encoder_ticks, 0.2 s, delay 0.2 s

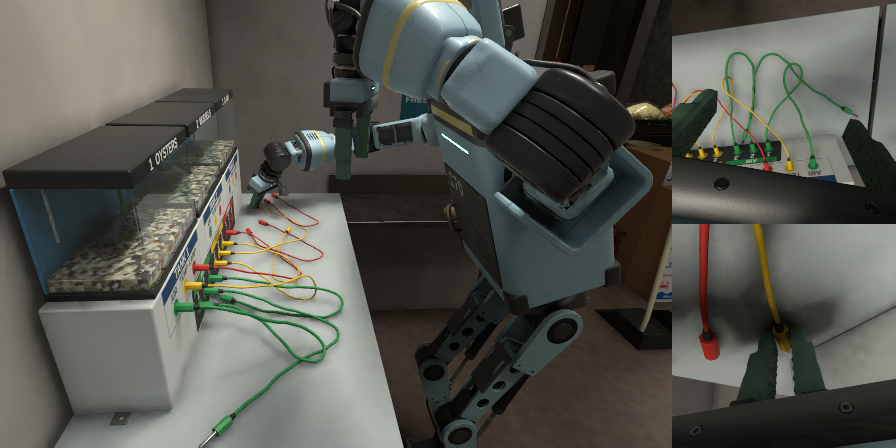R joints 85 47 -71 74 47 -71 62, 647 -433 19, 41 -27 -87, 54 84 -1, 14. L joints 144 51 -89 106 120 -110 40, 403 257 373, -1 0 -100, 34 94 0, 110. Torso joints 455. Base. Camera 478 856 545, -8 -90 -42, -100 7 3
3011,2587,1245,2893,2587,1243,2758,14,3690,2626,1040,3251,3408,796,2508,110,455,0,0,2048

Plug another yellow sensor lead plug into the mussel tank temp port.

3014,2595,1248,2916,2587,1228,2766,0,3690,2626,1040,3251,3408,796,2508,110,455,0,0,2048
